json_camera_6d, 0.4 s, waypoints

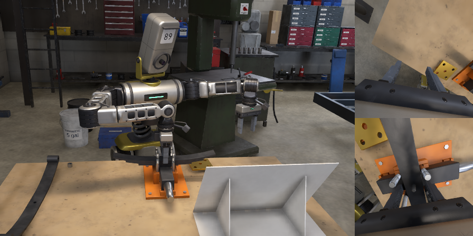R -52 162 1386, -4 94 33, 13 33 -94, 58. L 314 53 1517, -3 94 33, -88 13 -46, 64. Base. Camera 720, 3 -94 -33
{"right": {"position": [-0.052, 0.162, 1.386], "rotation": [0.991, -0.009, 0.134, 0.130, 0.328, -0.936], "gripper": 0.058}, "left": {"position": [0.314, 0.053, 1.517], "rotation": [0.482, 0.303, -0.822, -0.876, 0.133, -0.464], "gripper": 0.064}, "base": [0.000, 0.000, 0.000]}

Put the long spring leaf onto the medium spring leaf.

{"right": {"position": [-0.052, 0.134, 1.377], "rotation": [0.991, -0.006, 0.135, 0.129, 0.329, -0.935], "gripper": 0.058}, "left": {"position": [0.314, 0.053, 1.517], "rotation": [0.482, 0.303, -0.822, -0.876, 0.133, -0.464], "gripper": 0.064}, "base": [0.000, 0.000, 0.000]}
